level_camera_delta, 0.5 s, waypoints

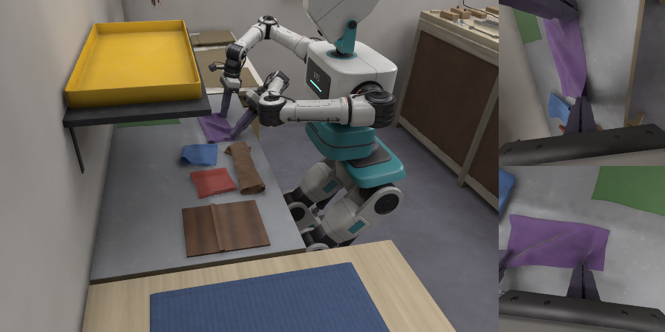R -97 736 1468, -20 98 -7, -29 1 96, 3. L -47 734 1298, -65 69 -34, 66 72 20, 2. Base. Camera 756, 1 56 83, 100 -1 0

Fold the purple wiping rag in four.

R501504503500500501511 L500496500502502499514 B500500500
